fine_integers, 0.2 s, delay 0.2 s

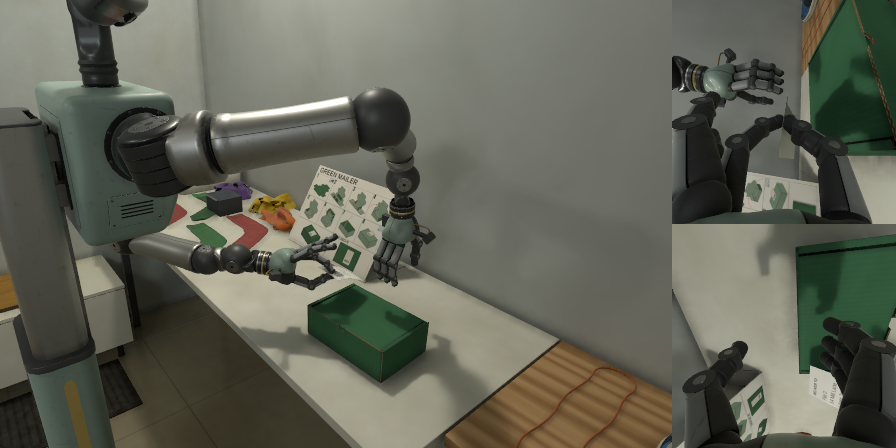R 597 -304 182, 9 0 -100, -99 -7 -9, 87, tips 0 -53 145, 23 52 146, 0 52 147, -23 51 147. L 454 -194 168, 69 -72 -8, -13 -1 -99, 0, tips 0 7 144, 23 -77 145, 0 -6 146, -23 -87 142. Base. Camera -165 -961 702, 59 71 -38, 77 -63 2
59682,-30361,18214,-22452,21011,-1029,8724,0,-5302,14523,2303,5153,14640,0,5192,14682,-2303,5137,14683,45396,-19410,16845,-8578,18459,-17748,0,0,679,14428,2303,-7708,14513,0,-587,14592,-2303,-8655,14163,0,0,0

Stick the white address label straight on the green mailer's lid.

59699,-30351,18202,-22460,21018,-1043,8794,0,-5295,14516,2303,5166,14634,0,5194,14669,-2303,5150,14678,45551,-26491,15431,-8590,18488,-17726,0,0,-469,13854,2303,-7799,14487,0,1174,13642,-2303,-8890,13987,-3,-3,-2
